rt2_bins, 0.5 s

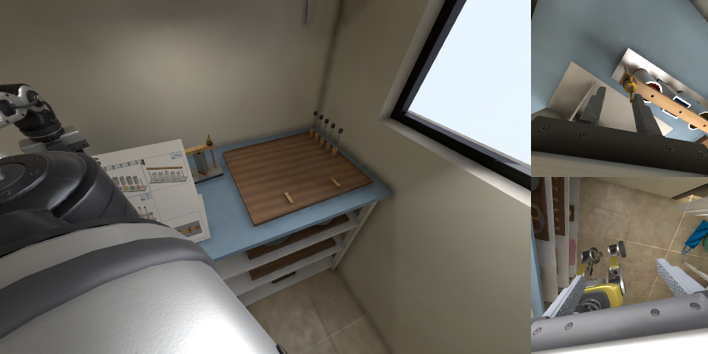R 249 -205 406, 0 0 -100, 0 -100 0, 110. L 36 729 167, 0 1 -100, 100 -3 0, 42. Base. Head 43 44. Camera 100 56 536, 53 49 -69, 68 -73 0

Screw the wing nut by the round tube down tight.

0 128 128 128 128 128 128 0 141 142 127 127 128 129 158 128 128 128 128 128
